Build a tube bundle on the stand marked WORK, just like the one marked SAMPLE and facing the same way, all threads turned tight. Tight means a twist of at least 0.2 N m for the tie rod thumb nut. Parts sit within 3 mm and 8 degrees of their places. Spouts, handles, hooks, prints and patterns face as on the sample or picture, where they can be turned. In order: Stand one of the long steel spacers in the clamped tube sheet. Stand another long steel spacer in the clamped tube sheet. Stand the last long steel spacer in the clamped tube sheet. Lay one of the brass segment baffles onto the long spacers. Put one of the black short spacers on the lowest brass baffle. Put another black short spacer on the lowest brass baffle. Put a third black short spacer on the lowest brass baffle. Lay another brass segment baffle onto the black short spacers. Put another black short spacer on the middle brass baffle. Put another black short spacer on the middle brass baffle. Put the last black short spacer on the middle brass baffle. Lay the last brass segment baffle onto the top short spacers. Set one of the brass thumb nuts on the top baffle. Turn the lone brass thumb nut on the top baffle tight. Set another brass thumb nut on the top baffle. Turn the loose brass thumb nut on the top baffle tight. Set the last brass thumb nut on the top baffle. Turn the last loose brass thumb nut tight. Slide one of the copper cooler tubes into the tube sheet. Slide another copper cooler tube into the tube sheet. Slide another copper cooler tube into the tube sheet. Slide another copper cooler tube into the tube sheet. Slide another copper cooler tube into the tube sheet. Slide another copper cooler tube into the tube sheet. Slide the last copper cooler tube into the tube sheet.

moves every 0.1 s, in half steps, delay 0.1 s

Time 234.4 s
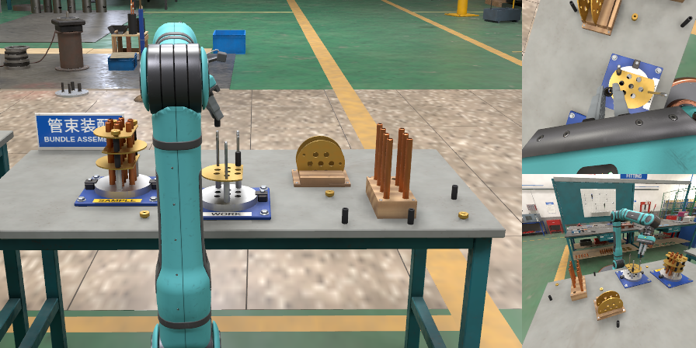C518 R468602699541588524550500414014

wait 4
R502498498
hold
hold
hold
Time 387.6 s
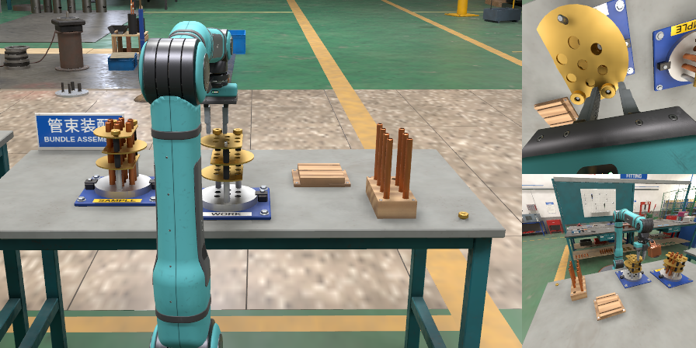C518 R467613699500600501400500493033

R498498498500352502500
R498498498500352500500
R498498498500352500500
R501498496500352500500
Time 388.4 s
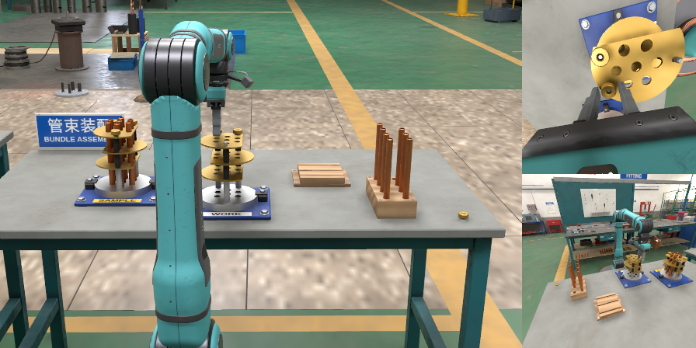C518 R467613699499600500513500401033

R500496498500352500500
R498496498500366500500
R498498498500406500500
hold
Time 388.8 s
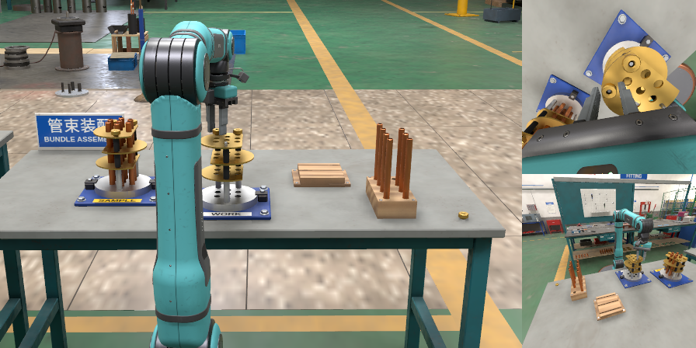C518 R467613699499600499574500433033

hold
R500498498500494498467
hold
R498496498500500500500
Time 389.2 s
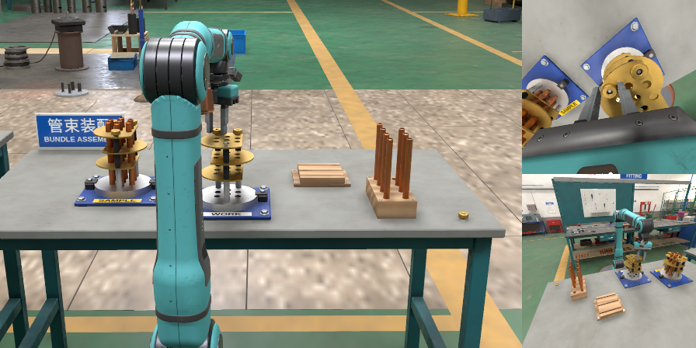C518 R467613699500600499591500459024

hold
R498496498500514500500
R498498498500554500500
R498498498500596500500
R498498498500626500500
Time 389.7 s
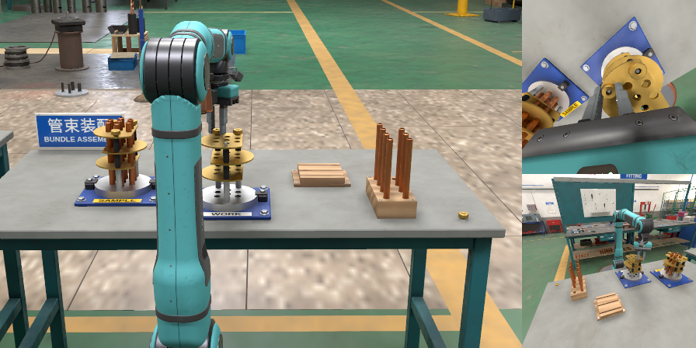C518 R467613699500600499588500452023

R498498498500638500500
R498498498500642500500
R498498498500644500500
R498498498500646500500
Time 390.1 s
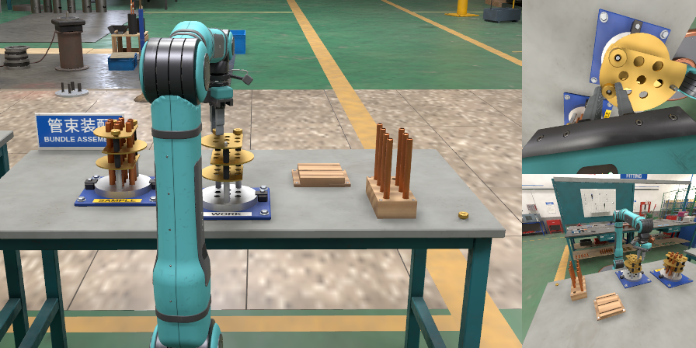C518 R467613699499600499535500406023

R498498498500646500500
R498498498500646500500
R498498498500646500500
R498498498500646500500
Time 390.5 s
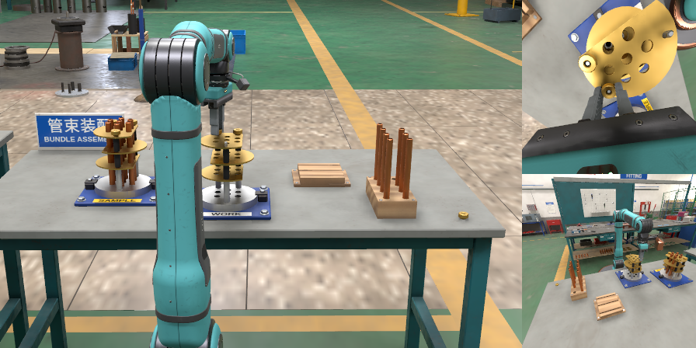C518 R467613699499600500457500410023

R498498498500646500500
R498498498500646500500
R498498498500646500500
R498498498500646500500
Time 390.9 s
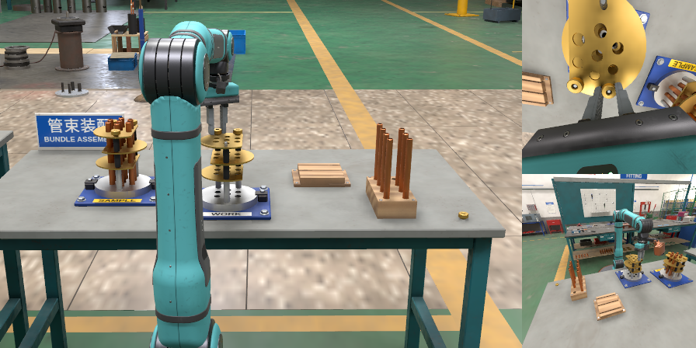C518 R467613699500600501405500468023

R498498498500644500500
R498498498500644500500
R498498498500646500500
R498498498500646500500
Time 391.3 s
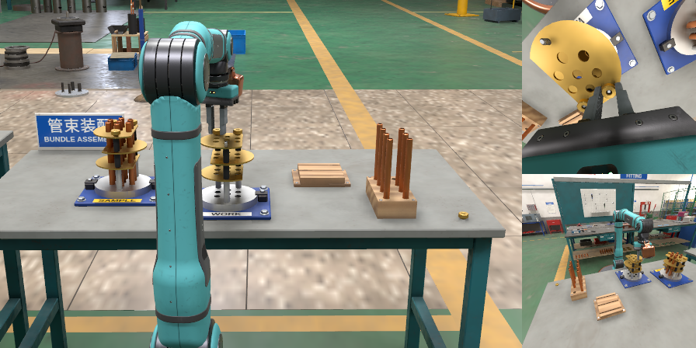C518 R467613699501600501411500545023

R498498498500636500500
R498498498500606500500
R498498498500576500500
R498498498500554500500
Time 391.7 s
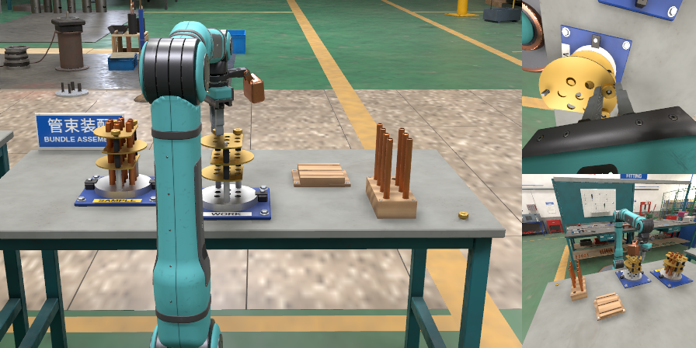C518 R467613699501600500459500591023

R498498498500542500500
R498498498500538500500
R498498498500538500500
R498498498500538500500
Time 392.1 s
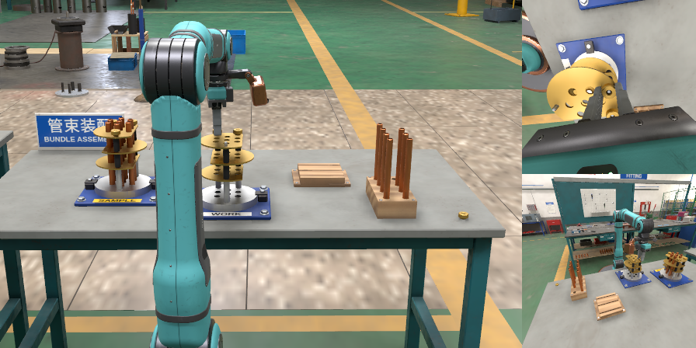C518 R467613699501600500491500600023

R498498498500538500500
R498498498500538500500
R498498498500536500500
R498498498500530500500
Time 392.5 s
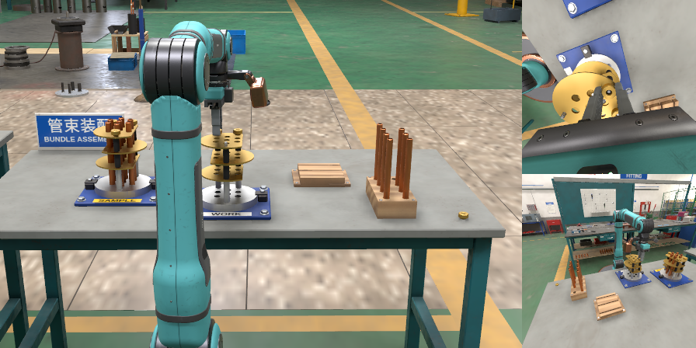C518 R467613699501600500512500599023

R498498498500522500500
R498498498500518500500
R498498498500516500500
R498498498500514500500
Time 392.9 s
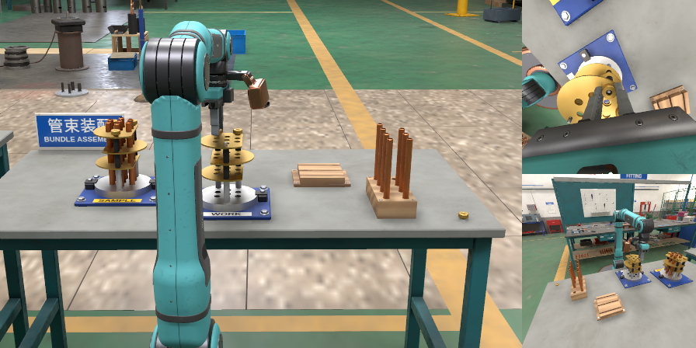C518 R467613699501600499525500597023

R498498498500514500500
R498498498500514500500
R498498498500514500500
R498498498500514500500
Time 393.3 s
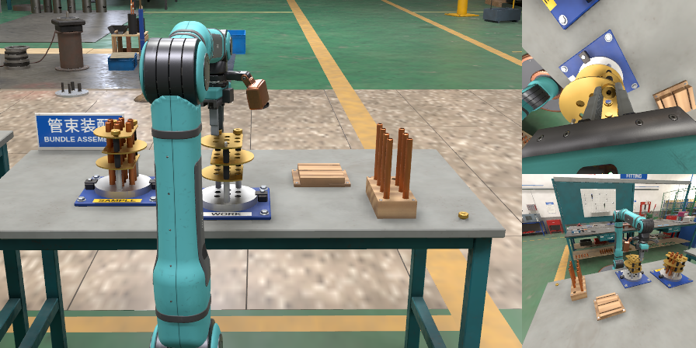C518 R467613699501600499532500595023

R498498498500514500500
R498498498500498500500
hold
hold
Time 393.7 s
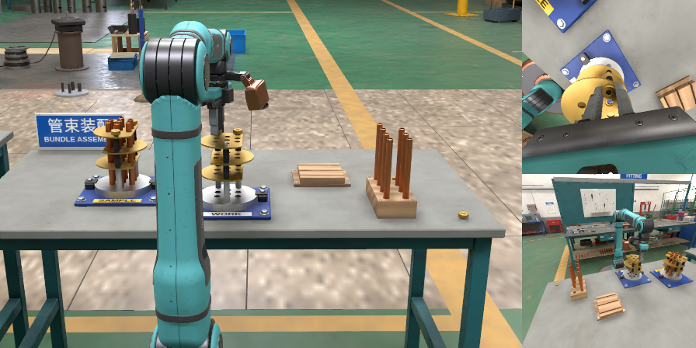C518 R467613699501600499537500593023

hold
hold
R498498498500502500500
R498498498500508500500
R498498498500514500500
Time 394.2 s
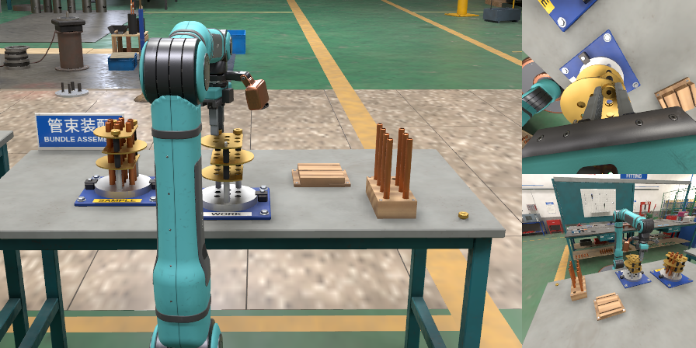C518 R467613699501600499535500594023

R498498498500518500500
R498498498500518500500
R498498498500518500500
R498498498500518500500
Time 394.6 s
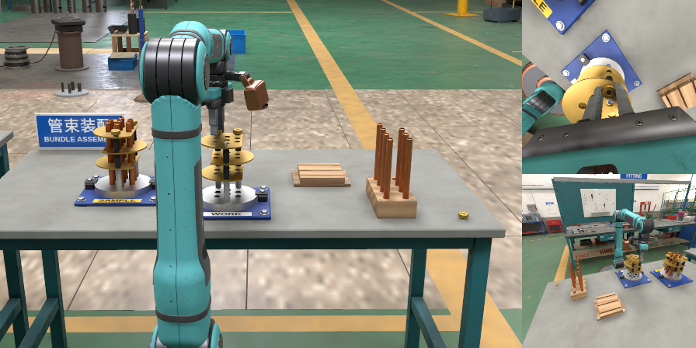C518 R467613699501600499542500591023

R498498498500516500511
R498498498500512500500
hold
hold
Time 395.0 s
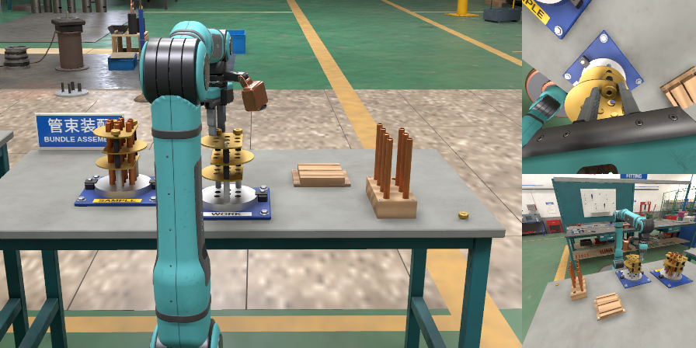C518 R467613699501600499548500588034

hold
hold
R503476496
R511456496500500500510
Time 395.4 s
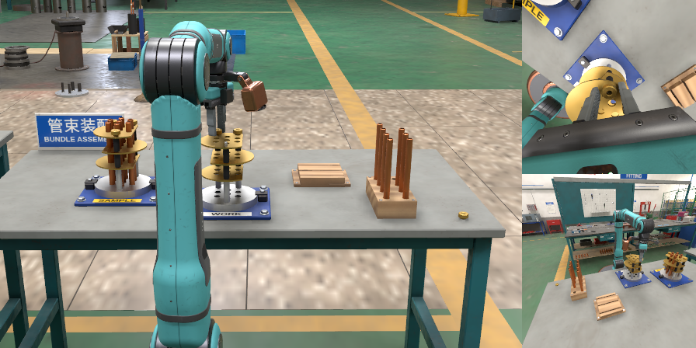C518 R467613699501600499550500587034

R543436489
R578430484502498500500
R610432477500492500500
R629440475500486500500
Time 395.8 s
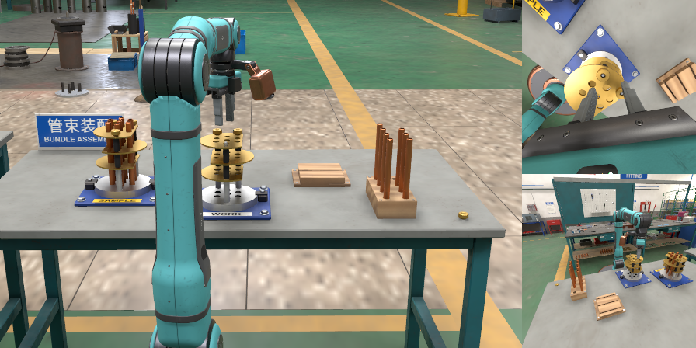C518 R474604698501600499549500587044

R637450472500478500500
R643458471500470500500
R646464470500462500500
R646468470500456498500
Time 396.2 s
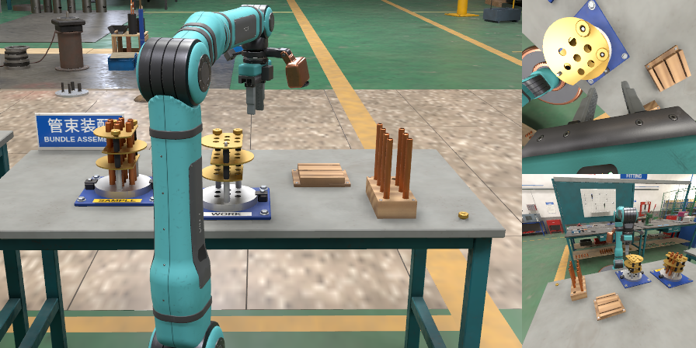C518 R493597694500600499540501591044

R648474468500452498500
R648478468500450498500
R649484466500448498500
R649488466500448498500
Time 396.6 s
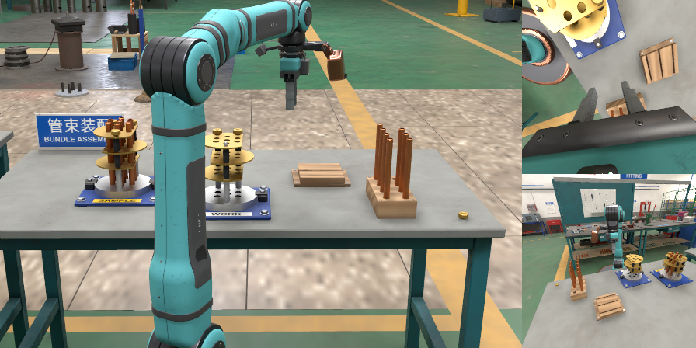C518 R516593690500600499517500599044

R649492466500448500500
R649496466500448500500
R649500466500448500500
R649506466500448498500
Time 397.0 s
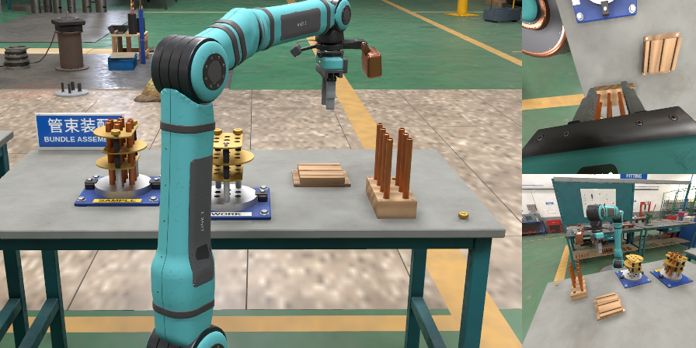C518 R543592684500600500485500599044

R649510464500448498500
R647516464500448498500
R647520464500448500500
R645526463500448500500
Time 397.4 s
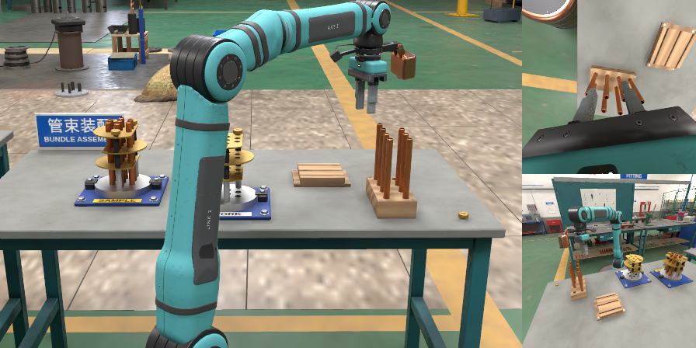C518 R566594679500600500457500590044

R643532463500448500500
R641538461500450498500
R637546460500450498500
R635554460500450498500
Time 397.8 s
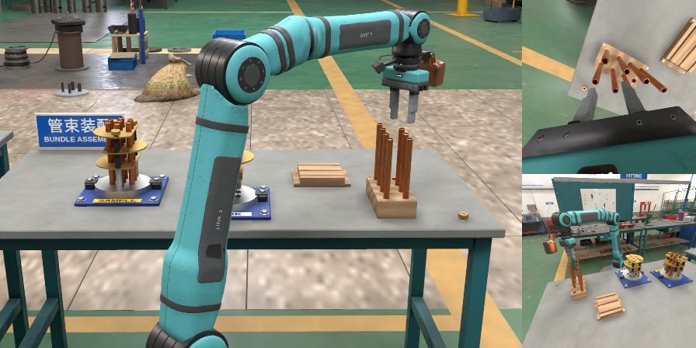C518 R589599673500600500434500575044

R629564461500448500500
R625574462500450500500
R615586462500452500500
R604598464500458500500
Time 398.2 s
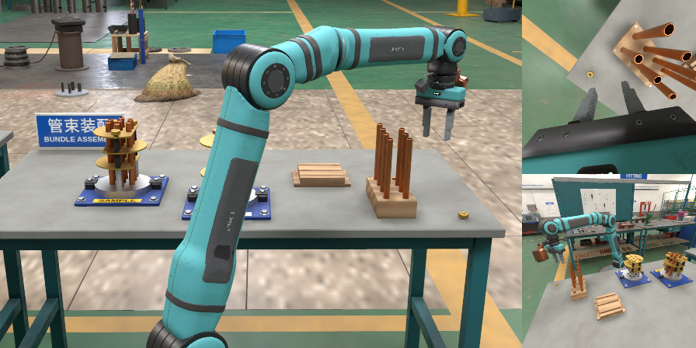C518 R607608668500600500417500556044

R589610468500464498500
R576622471500472498500
R553630477500480498500
R535632484500488500500
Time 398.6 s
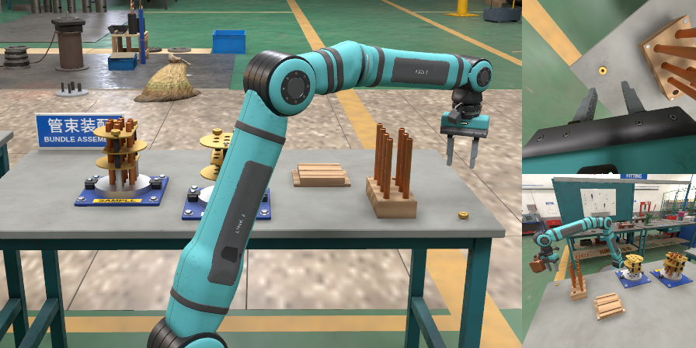C518 R623625663500600500407499538044

R518614489
R507588495
R501554496
hold
